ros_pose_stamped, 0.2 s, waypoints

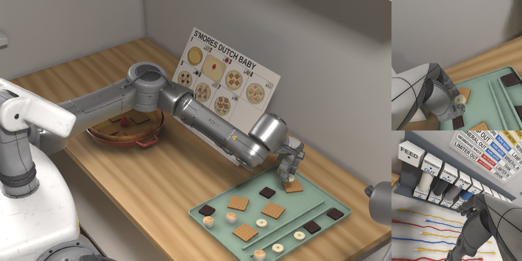R 713 -411 237, 0 0 -100, 97 -26 0, 104, tips 9 -10 133, 25 112 135, 7 113 135, -11 113 131. L 772 98 96, 1 0 -100, -89 -47 -1, 10, tips 16 -32 134, 16 -69 135, 7 -48 70, -11 -46 62. Base. Camera -81 -942 1163, 39 72 -57, 87 -48 -1
right_pose: {position: {x: 0.7135, y: -0.4105, z: 0.2368}, orientation: {x: -0.793, y: -0.610, z: 0.000, w: 0.003}}
right_gripper: {position: 0.1037}
right_thumb: {thumb_x: 0.0088, thumb_y: -0.0100, thumb_z: 0.1331}
right_index: {index_x: 0.0249, index_y: 0.1122, index_z: 0.1349}
right_middle: {middle_x: 0.0065, middle_y: 0.1127, middle_z: 0.1353}
right_ring: {ring_x: -0.0114, ring_y: 0.1131, ring_z: 0.1313}
left_pose: {position: {x: 0.7717, y: 0.0978, z: 0.0960}, orientation: {x: -0.856, y: 0.517, z: -0.003, w: 0.004}}
left_gripper: {position: 0.0100}
left_thumb: {thumb_x: 0.0156, thumb_y: -0.0322, thumb_z: 0.1338}
left_index: {index_x: 0.0163, index_y: -0.0689, index_z: 0.1352}
left_middle: {middle_x: 0.0071, middle_y: -0.0480, middle_z: 0.0699}
left_ring: {ring_x: -0.0106, ring_y: -0.0463, ring_z: 0.0618}
base: {forward: 0.0000, left: 0.0000, turn_left: 0.000}

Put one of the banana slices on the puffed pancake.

right_pose: {position: {x: 0.7134, y: -0.4100, z: 0.2363}, orientation: {x: -0.793, y: -0.609, z: 0.000, w: 0.002}}
left_pose: {position: {x: 0.7561, y: 0.1522, z: 0.1060}, orientation: {x: -0.854, y: 0.520, z: 0.001, w: 0.001}}
left_gripper: {position: 0.0000}
left_thumb: {thumb_x: 0.0154, thumb_y: -0.0383, thumb_z: 0.1330}
left_index: {index_x: 0.0168, index_y: -0.0636, index_z: 0.1343}
left_middle: {middle_x: 0.0071, middle_y: -0.0480, middle_z: 0.0698}
